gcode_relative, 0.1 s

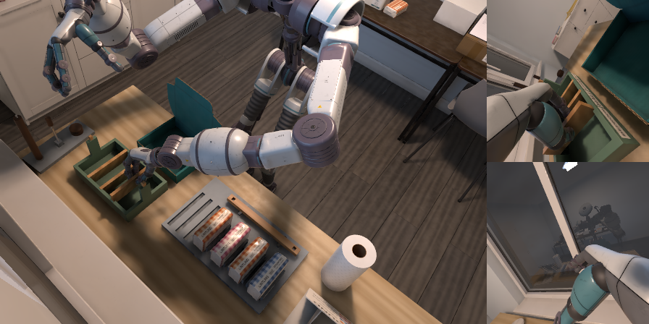R 820 -56 589, 9 82 -56, 99 -2 13, 119, tips 21 -14 152, 30 130 154, 6 130 155. L 763 -52 83, 43 -5 -90, 4 100 -4, 7, tips 21 -45 152, 33 -73 155, 9 -73 154. Camera 1156 614 1230, -51 -31 -81, -64 76 11

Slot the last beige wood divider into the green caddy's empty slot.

T2 G91 G1 X-0.2 Y0.4 Z-4.9 A-1.4 B-0.3 C0.0 S0.0
